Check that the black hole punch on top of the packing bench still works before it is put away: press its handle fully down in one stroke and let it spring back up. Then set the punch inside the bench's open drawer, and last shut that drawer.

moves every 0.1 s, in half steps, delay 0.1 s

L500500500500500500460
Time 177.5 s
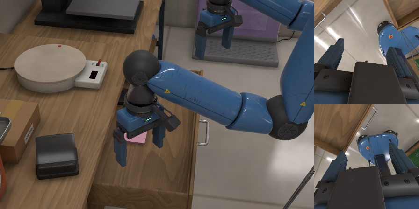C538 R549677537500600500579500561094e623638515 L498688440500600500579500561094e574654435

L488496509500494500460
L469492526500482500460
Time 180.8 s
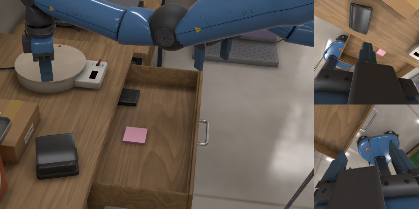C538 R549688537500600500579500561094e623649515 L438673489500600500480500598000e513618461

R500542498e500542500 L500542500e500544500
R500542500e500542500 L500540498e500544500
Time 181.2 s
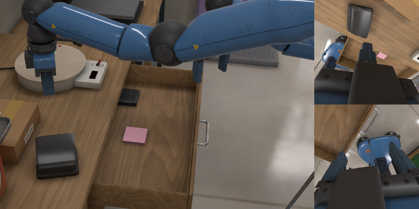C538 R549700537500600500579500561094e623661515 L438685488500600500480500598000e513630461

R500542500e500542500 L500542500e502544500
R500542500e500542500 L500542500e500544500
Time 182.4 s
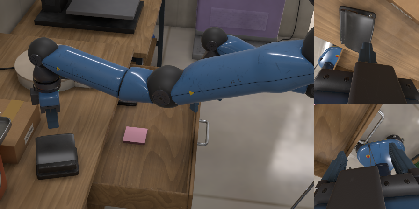C538 R549728537500600500579500561094e623689515 L438713489500600500480500598000e513659461

R502516498e500522500 L500516500e500524500
hold
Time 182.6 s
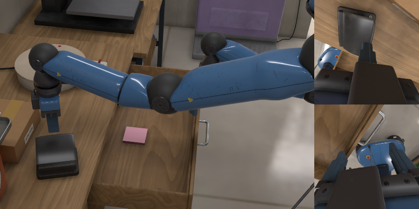C538 R549730537500600500579500561094e623691515 L438715489500600500480500598000e513661461

hold
hold
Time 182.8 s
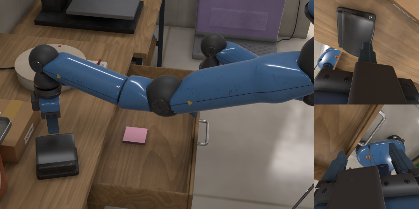C538 R549730537500600500579500561094e623692515 L438715489500600500480500598000e513661461

R500502500
hold
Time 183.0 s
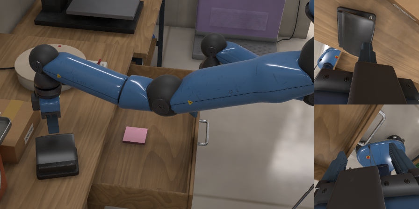C538 R549730537500600500579500561094e623692515 L438715489500600500480500598000e513661461

L500504500
L500518500
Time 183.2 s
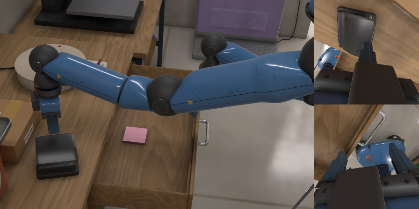C538 R549731537500600500579500561094e623692515 L438716489500600500480500598000e513661461

L500532500
L500536502
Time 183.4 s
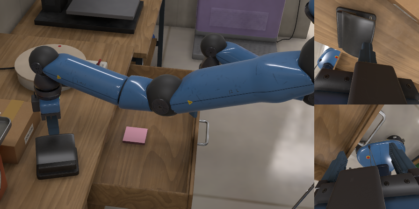C538 R549731537500600500579500561094e623692515 L438717489500600500480500598000e513661461

L500534502
L500536500
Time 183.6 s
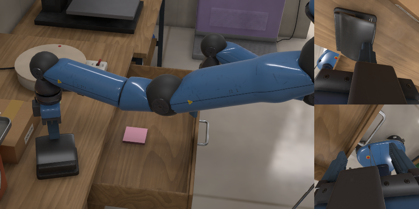C538 R549731537500600500579500561094e623692515 L438721489500600500480500598000e513661462

R500500500 L500540498500500500500
L502544494
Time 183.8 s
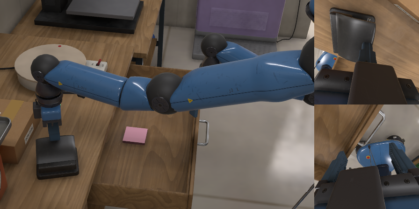C538 R549731537500600500579500561094e623692515 L438724490499600500480499598000e513660462

L502542492
L503540488
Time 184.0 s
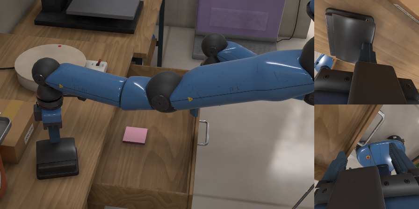C538 R550730538500600500579500561094e623692515 L438726491499600501480499598000e512659462

L502540490
hold
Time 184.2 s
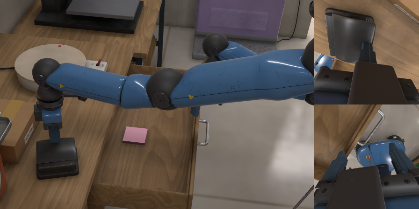C538 R550730537500600500579500561094e623692515 L438726491498600502480498598000e512658462

hold
L502514490
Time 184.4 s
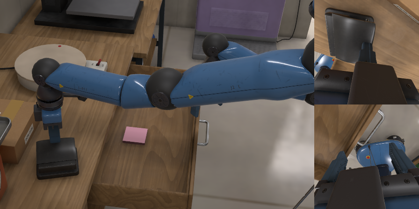C538 R550730537500600500579500561094e623692515 L438726491499600502480498598000e512658462

L503490488496500498540
L503470484490500498540
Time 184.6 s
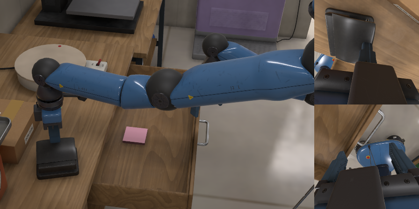C538 R550731537500600500579500561094e623692515 L438725490499600501480499598000e512659462

L503456480482500497540
L503460478476500497540
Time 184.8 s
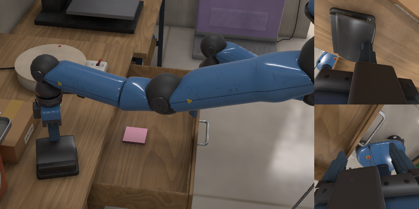C538 R549731537500600500579500561094e623692515 L438722489500600499480501598000e513660462

L503470480476500495540
R498500500 L505482484480500495540
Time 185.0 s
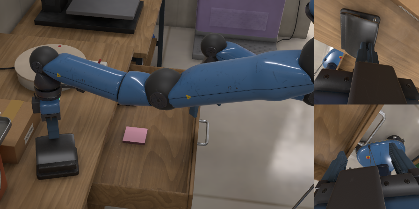C538 R549730537500600500579500561094e623692515 L438717487502599490480510598012e512657464

L503490488486500497540
R500500498 L502496492494500500540
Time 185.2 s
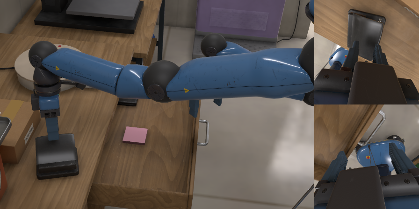C538 R549731537500600500579500561094e623692515 L439715485504598483481518596040e511654465

L502498496498500500539
L502500498500500500500
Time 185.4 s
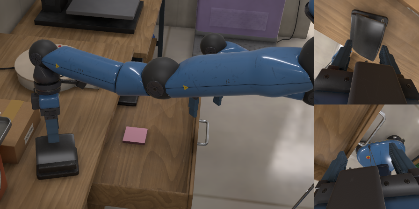C538 R549731537500600500579500561094e623692515 L439715484504598480481521596069e511653466

R500500500
hold
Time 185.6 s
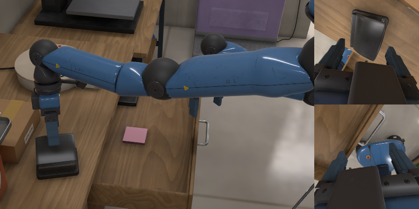C538 R549731537500600500579500561094e623692515 L439715484504598480481521596094e511653466

L500504498
L500522494
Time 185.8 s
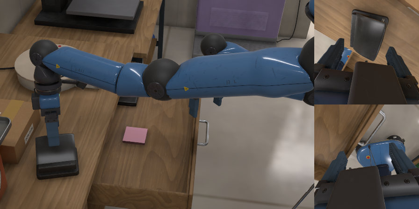C538 R549731537500600500579500561094e623692515 L439715484504598480481521596094e511653466

L501544486
L501556482
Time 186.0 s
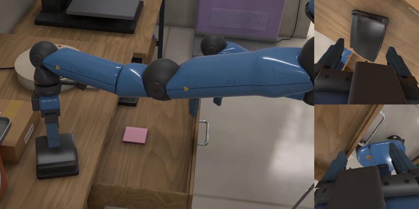C538 R549731537500600500579500561094e623692515 L439717484504598480481521596094e511653466

L503556482
L503544486
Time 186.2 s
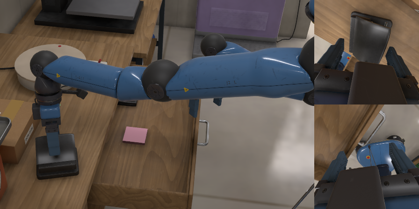C538 R549731537500600500579500561094e623692515 L439723481504598480481521596094e510653465

L503532488502500500500
L500520496510500502500
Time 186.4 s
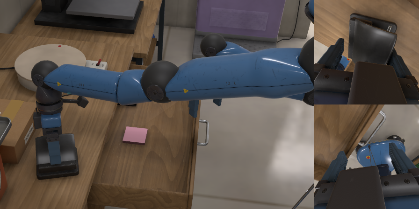C538 R549731537500600500579500561094e623692515 L440729480504598480481521596094e510653464

L500516502518500505500
L500512504520500505500
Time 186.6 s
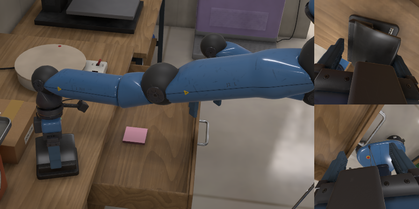C538 R549731537500600500579500561094e623692515 L440731479504598483481518597094e511656462

L500508504518500503500
hold
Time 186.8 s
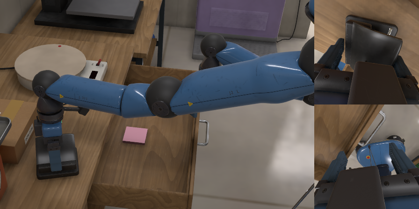C538 R549731537500600500579500561094e623692515 L440733480502600490480510598094e514663460

L500502500
L500500500
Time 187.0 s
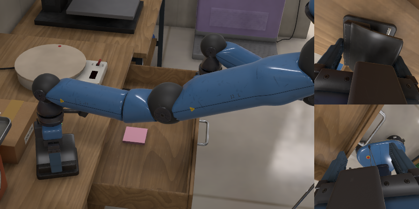C538 R549731537500600500579500561094e623692515 L439733480501600495480506598094e514665459

hold
hold
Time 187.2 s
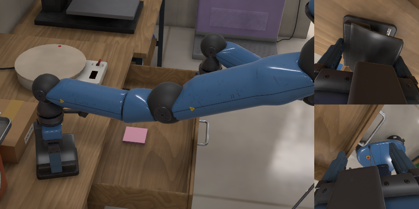C538 R549731537500600500579500561094e623692515 L439733480501600494480506598094e514664459

hold
L500498500502500500460
L500500500502500500460
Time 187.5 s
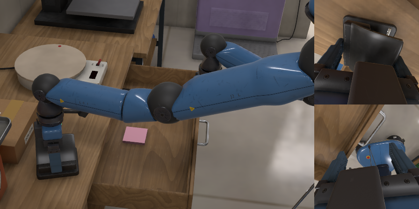C538 R549731537500600500579500561094e623692515 L439733480501600495480505598094e514665458

L500500500500500500460
hold
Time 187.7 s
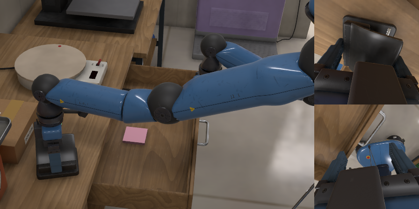C538 R549731537500600500579500561094e623692515 L439733480501600495480505598094e514665458

hold
hold
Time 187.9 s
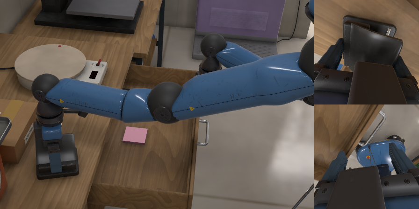C538 R549731537500600500579500561094e623692515 L439733480501600495480505598093e514664459

R505500510 L502486500
R513500527 L504460500500504500500
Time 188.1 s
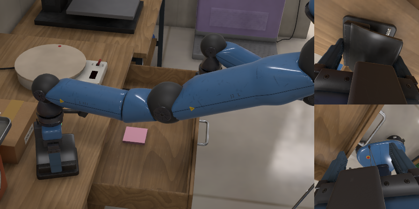C538 R549731537500600500579500561094e623692515 L439733480501600495480505598093e514664459

R518498537 L518448509498506502500
R522498543 L547456524498510504500
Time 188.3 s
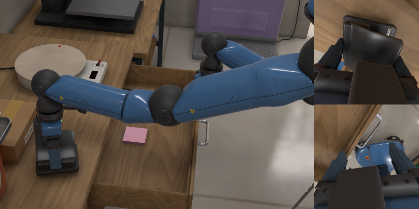C538 R550731541500600500579500561094e624692516 L440728480501600495482505598093e515666458

R522500545 L572472538500512506500
R522500545 L584488544500512506500
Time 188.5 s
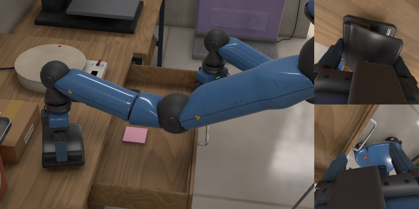C538 R553731546500600500579500561094e625692518 L446724484499600494486506599093e520672459

R522498545 L588500546500512506500
R522498545 L588504546500512506500
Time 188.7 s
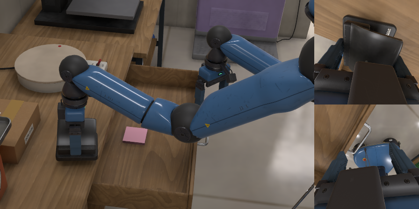C538 R555731551500600500579500561094e626693520 L456724489496600494490505599093e528680460

R520500545 L586502546500512506500
R520500545 L588502546500512506500
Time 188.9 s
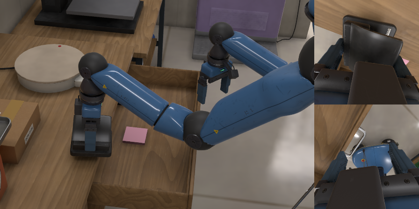C538 R557731556500600500579500561094e627693522 L465724494493600494495505600093e536687461

R520498543 L590502546500512506500
R518498539 L588502546500512506500
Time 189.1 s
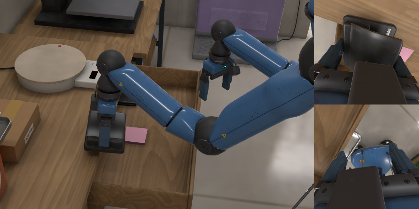C538 R560731562500600500579500561094e628692525 L477725500489599495501505600093e546694462

R515498529 L586506546500512504500
L586514546500512506500
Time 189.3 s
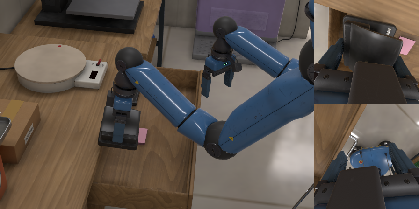C538 R561731565500600500579500561094e628692526 L484725504487599495504505600093e550696462

L576530542498512500500
L563552531499508488500
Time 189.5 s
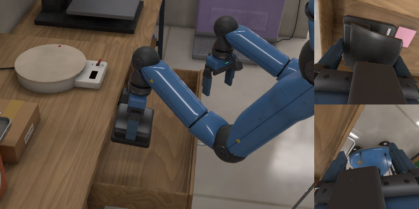C538 R561731566500600500579500561094e628692527 L494728509485599495508506599093e556698462

R500500500 L543562520499504482500
L522558509499502482500
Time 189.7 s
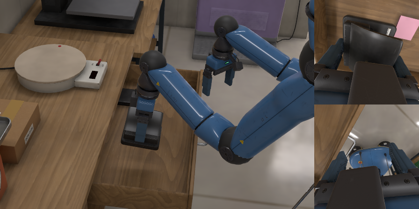C538 R562731566500600500579500561094e628692527 L501736513493600495512506599093e560700462

L508540502499500486500
L504514498
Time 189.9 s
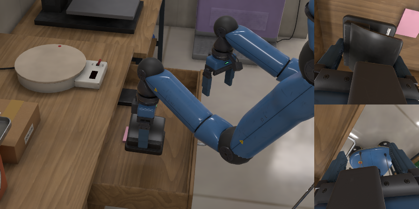C538 R561731566500600500579500561094e628692527 L501741513497600494512506599093e560700462

hold
hold
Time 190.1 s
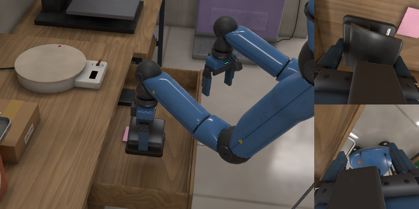C538 R561731566500600500579500561094e628692527 L502742513499600494512506599093e559699462

L500496500
hold
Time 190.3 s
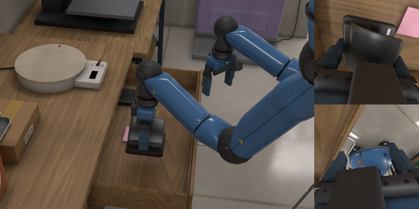C538 R562731566500600500579500561094e628692527 L502742513499600494512506599093e559699462

hold
hold
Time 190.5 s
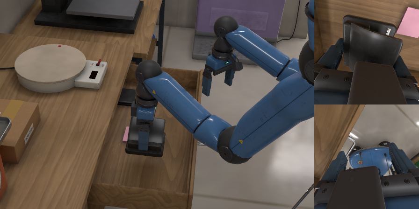C538 R561731566500600500579500561094e628692527 L502742513499600494512506599093e559699462

L500496500
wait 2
L500526500
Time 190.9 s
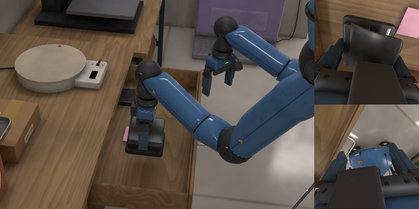C538 R561731566500600500579500561094e628692527 L502742513499600494512506599093e559699462

L500556500500502498500
L502574498
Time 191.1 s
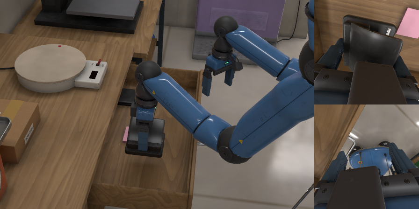C538 R561731566500600500579500561094e628692527 L501746513499600494512506599093e559700462

L502576498
L502562498
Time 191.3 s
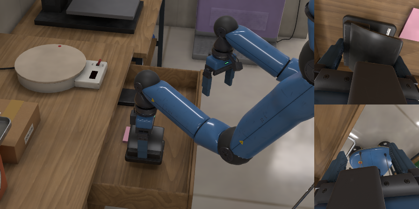C538 R561731566500600500579500561094e628692527 L501753513500600494513506599093e560700462

L502542500
L502528500
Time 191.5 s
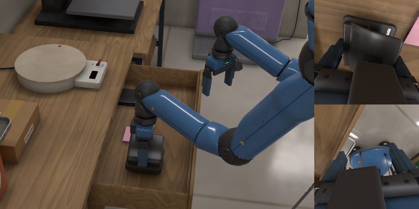C538 R561731566500600500579500561094e628692527 L502760513500600494513506599093e560700461

L502520498
L500510498
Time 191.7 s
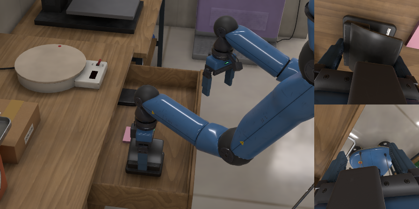C538 R561731566500600500579500561094e628692527 L502764513500600494513506599093e560700461

hold
hold
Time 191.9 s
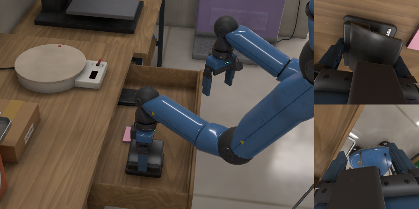C538 R562731566500600500579500561094e628692527 L502765513499600493513507599092e559700462

hold
L500508500502500500510
hold
